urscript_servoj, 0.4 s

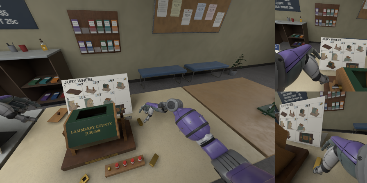R joints 45 31 -15 90 -116 60 -165, 556 -159 863, -6 61 -79, 99 10 0, 46, tips 15 5 125, 15 89 126, 6 44 74, -10 40 66. L joints 46 42 14 116 58 -90 45, 512 301 1073, 19 -56 -81, -95 -31 -1, 47, tips 15 -4 124, 15 -89 125, 6 -43 74, -10 -40 66. Torso joints 446. Base. Head -15 35. Camera 165 -22 1348, 79 -21 -57, -25 -97 0
servoj([0.7881, 0.5434, -0.2585, 1.5674, -2.0322, 1.0441, -2.8722]) # right
rq_move(133) # right
set_thumb([0.015, 0.005, 0.125]) # right
set_index([0.015, 0.089, 0.126]) # right
set_middle([0.006, 0.044, 0.074]) # right
set_ring([-0.010, 0.040, 0.066]) # right
servoj([0.8083, 0.7320, 0.2473, 2.0256, 1.0197, -1.5678, 0.7794]) # left
rq_move(130) # left
set_thumb([0.015, -0.004, 0.124]) # left
set_index([0.015, -0.089, 0.125]) # left
set_middle([0.006, -0.043, 0.074]) # left
set_ring([-0.010, -0.040, 0.066]) # left
set_torso([0.446])
set_base([0.000, 0.000, 0.0000])
set_head([-0.2552, 0.6123])

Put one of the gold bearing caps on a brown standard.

servoj([0.7850, 0.5288, -0.2714, 1.5289, -2.0176, 1.0188, -2.9167]) # right
rq_move(113) # right
set_thumb([0.015, 0.002, 0.124]) # right
set_index([0.015, 0.093, 0.125]) # right
set_middle([0.006, -0.044, 0.074]) # left
